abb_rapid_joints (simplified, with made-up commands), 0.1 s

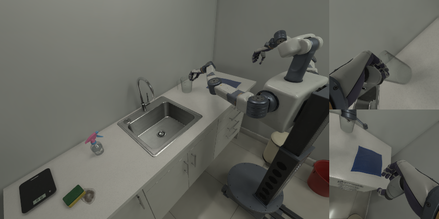R joints 83 66 -41 126 -98 106 -128, 437 -287 1218, 0 0 -100, 100 0 0, 39, tips 14 20 124, 21 74 125, 4 74 125, -12 75 122, -28 77 109. L joints 83 -4 -77 37 19 -76 59, 806 81 1046, 21 36 -91, -91 -28 -31, 0, tips 17 -41 123, 20 -53 126, 4 -51 125, -13 -54 121, -28 -49 109. Torso joints 722. Camera -284 906 1755, 72 -32 -61, -48 -87 -12
T_ROB_R: MoveAbsJ [83.5,66.4,-40.6,126.5,-98.3,106.1,-128.3], v10, fine, tool0;
T_ROB_R: g_MoveTo 39.1;
T_ROB_R: Set_thumb [14.4,19.9,124.1];
T_ROB_R: Set_index [20.8,74.1,125.5];
T_ROB_R: Set_middle [4.2,74.0,125.0];
T_ROB_R: Set_ring [-12.3,74.9,121.8];
T_ROB_R: Set_little [-27.6,77.2,109.4];
T_ROB_L: MoveAbsJ [83.0,-3.5,-76.5,37.2,19.1,-76.4,59.2], v10, fine, tool0;
T_ROB_L: g_MoveTo 0.0;
T_ROB_L: Set_thumb [16.7,-40.6,123.3];
T_ROB_L: Set_index [20.3,-53.2,125.8];
T_ROB_L: Set_middle [4.2,-51.5,124.9];
T_ROB_L: Set_ring [-12.7,-53.6,120.8];
T_ROB_L: Set_little [-27.9,-48.8,109.1];
Set_torso [721.6];

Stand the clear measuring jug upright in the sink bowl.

T_ROB_R: MoveAbsJ [83.6,66.2,-40.6,126.5,-98.3,106.2,-128.1], v10, fine, tool0;
T_ROB_R: g_MoveTo 39.4;
T_ROB_R: Set_thumb [14.6,19.6,124.1];
T_ROB_R: Set_index [20.8,73.3,125.1];
T_ROB_R: Set_middle [4.3,74.2,125.1];
T_ROB_R: Set_ring [-12.3,74.7,121.8];
T_ROB_R: Set_little [-27.7,77.4,109.3];
T_ROB_L: MoveAbsJ [81.7,2.2,-76.2,46.8,19.7,-75.7,57.0], v400, fine, tool0;
T_ROB_L: g_MoveTo 0.4;
T_ROB_L: Set_thumb [19.1,-67.9,109.0];
T_ROB_L: Set_index [19.3,-33.1,116.3];
T_ROB_L: Set_middle [4.7,-43.0,120.6];
T_ROB_L: Set_ring [-12.4,-51.8,120.0];
T_ROB_L: Set_little [-27.8,-48.8,109.1];
